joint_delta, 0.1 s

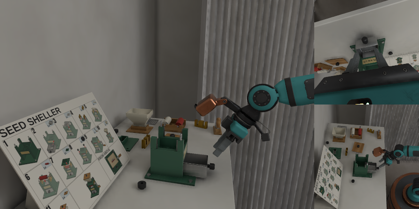R joints 29 -30 137 10 40 -18, 426 -172 99, 52 -16 -84, 29 96 0, 44. Camera 659 550 446, -4 -97 -25, -100 4 1

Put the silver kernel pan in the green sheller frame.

R500502503500497499500
